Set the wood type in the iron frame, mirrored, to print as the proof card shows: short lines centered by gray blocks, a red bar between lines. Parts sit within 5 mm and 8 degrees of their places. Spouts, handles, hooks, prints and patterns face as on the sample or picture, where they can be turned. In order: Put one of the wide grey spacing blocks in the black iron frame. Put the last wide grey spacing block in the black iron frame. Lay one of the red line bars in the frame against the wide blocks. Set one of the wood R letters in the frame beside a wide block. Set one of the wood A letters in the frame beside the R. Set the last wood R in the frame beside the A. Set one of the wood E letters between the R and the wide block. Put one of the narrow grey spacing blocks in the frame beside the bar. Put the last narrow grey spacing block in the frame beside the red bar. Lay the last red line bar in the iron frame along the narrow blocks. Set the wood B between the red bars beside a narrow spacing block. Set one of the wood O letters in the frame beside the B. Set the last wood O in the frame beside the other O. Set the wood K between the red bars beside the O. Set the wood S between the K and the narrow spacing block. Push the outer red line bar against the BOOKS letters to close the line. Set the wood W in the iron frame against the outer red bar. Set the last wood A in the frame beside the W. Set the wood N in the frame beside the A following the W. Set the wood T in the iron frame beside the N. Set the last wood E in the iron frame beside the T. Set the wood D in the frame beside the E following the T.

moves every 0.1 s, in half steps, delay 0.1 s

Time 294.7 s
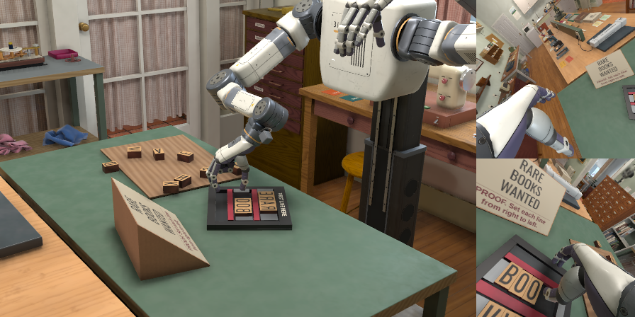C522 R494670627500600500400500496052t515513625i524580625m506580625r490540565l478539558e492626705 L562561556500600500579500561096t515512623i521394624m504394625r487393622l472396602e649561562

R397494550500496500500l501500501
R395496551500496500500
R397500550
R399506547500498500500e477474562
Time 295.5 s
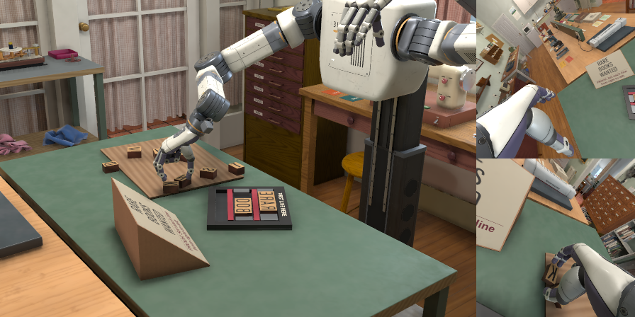C522 R458671644500600500400500492052t515513625i524580625m506580625r490540566l479539559e482617729 L562561556500600500579500561096t515512623i521394624m504394625r487393622l472396602e649561562

R483504507
hold
hold
hold
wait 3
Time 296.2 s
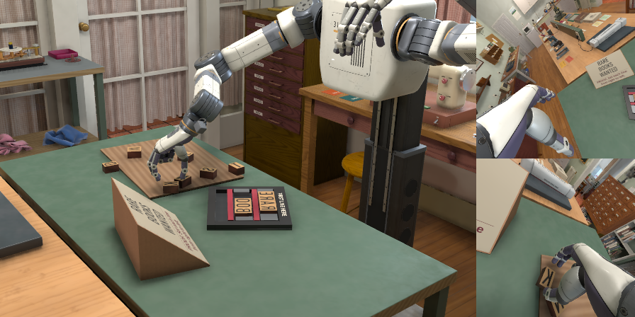C522 R455671646500600500400500492052t515513625i524580625m506580625r490540566l479539559e481617731 L562561556500600500579500561096t515512623i521394624m504394625r487393622l472396602e649561562

R500512500
R500522500
R500530500
R500526500499500501500t500505500i500495500m500495500
R500520500
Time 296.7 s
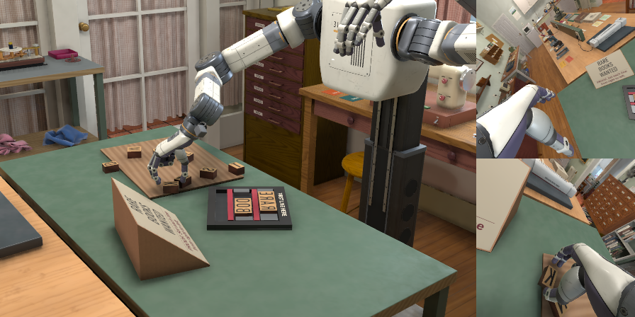C522 R455675645500600500400500492052t515513625i524580625m506580625r490540566l479539559e482618731 L562561556500600500579500561096t515512623i521394624m504394625r487393622l472396602e649561562

R500510500t500505500i500495500m500495500
Rt500505500i500495500m500495500
Rt500505500i500495500m500495500
Rt500501500i500499500m500499500
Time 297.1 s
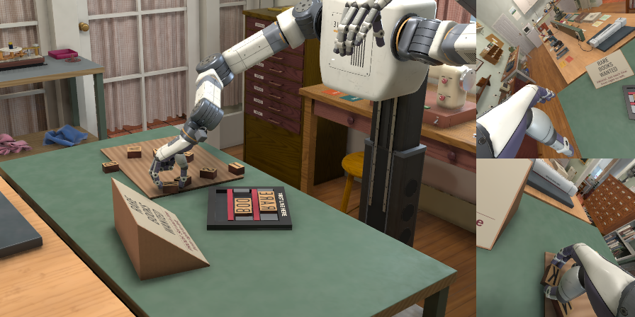C522 R455677645500600500400500492041t515518625i524574625m506574626r490540566l479539559e483619731 L562561556500600500579500561096t515512623i521394624m504394625r487393622l472396602e649561562

Rt500506499i500499500m500498499r500500499l500500499
R501490501r500500497l500500497
R501478501t500508499i499496500m500496499
R500466500i499496499r500500497e490482502
R499462499r500500497l500501498
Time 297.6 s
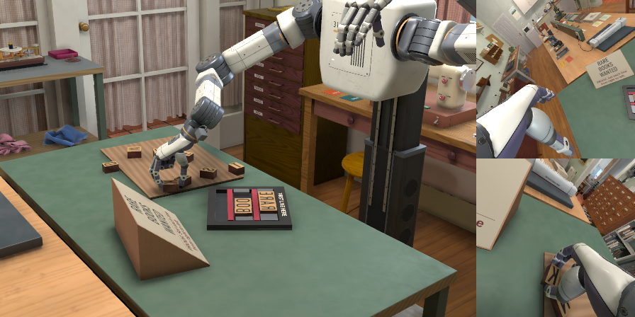C522 R455676646500600500400500492040t515519625i524574626m506574626r490540564l479540557e482619731 L562561556500600500579500561096t515512623i521394624m504394625r487393622l472396602e649561562

R499472499l500501498
hold
Rr500501498l500500498
hold
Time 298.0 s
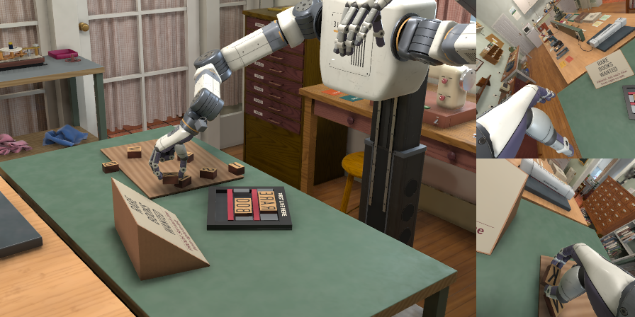C522 R455670646500600500400500492040t515519625i523573625m506574625r490540560l478540554e481616731 L562561556500600500579500561096t515512623i521394624m504394625r487393622l472396602e649561562

hold
R507498498500490500500
R514494496500478500500
R521492495500464500500
R525492493500454500500
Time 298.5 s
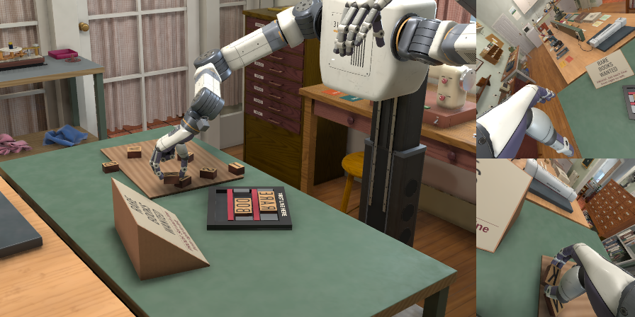C522 R456670645500600500401500485040t515519625i523573625m506574625r490541559l478540553e481616733 L562561556500600500579500561096t515512623i521394624m504394625r487393622l472396602e649561562

R532494491500442500500
R536496489500436500500e492478539
R539498489499432499500e492474536
R539496489499430499500
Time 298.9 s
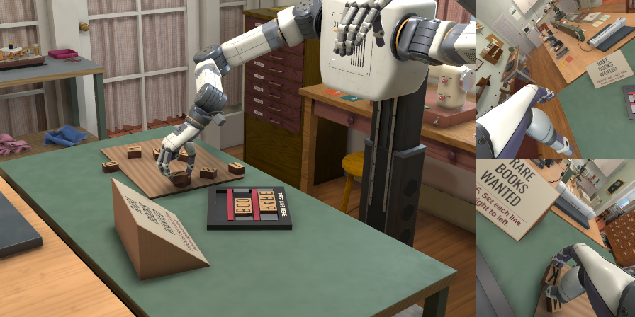C522 R462669643500600500413500451040t515519625i523573625m506574625r490541559l478540553e480613739 L562561556500600500579500561096t515512623i521394624m504394625r487393622l472396602e649561562

R539498489500430500500
R540498488500430500500
R540498488500430500500
R540498488500430497500
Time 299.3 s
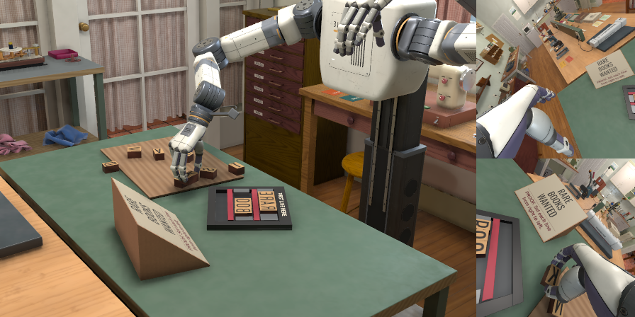C522 R470668641500600500445500417040t515519625i523573625m506574625r490541559l478540553e479608744 L562561556500600500579500561096t515512623i521394624m504394625r487393622l472396602e649561562

R539500489500430500500
R539500489500430500500
R540500488500430500500
R539498486499428499500
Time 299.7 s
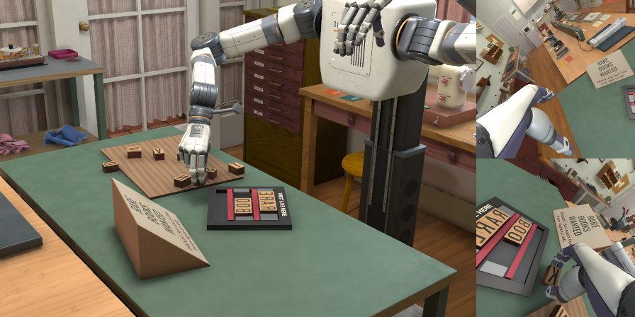C522 R477668639500600500489500401040t515519625i523573625m506574625r490541559l478540553e477604744 L562561556500600500579500561096t515512623i521394624m504394625r487393622l472396602e649561562

R540502488500428500500
R540502488500430500500
R540502488501430499500
R539502486501430499500e501508448
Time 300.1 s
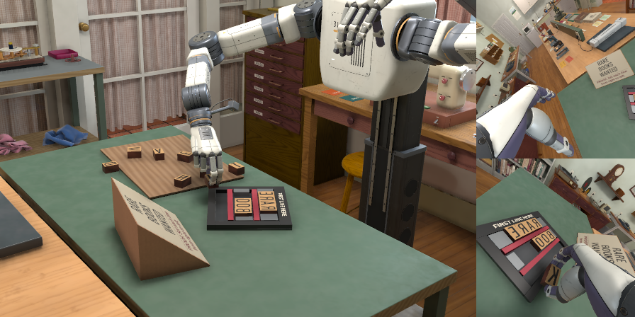C522 R486668636500600500541500409040t515519625i523573625m506574625r490541559l478540553e476604736 L562561556500600500579500561096t515512623i521394624m504394625r487393622l472396602e649561562

R540504488500430500500e502508443
R540504488500428500500e505510437
R540504488500428500500e509512436
R540504488500430500500e510508431
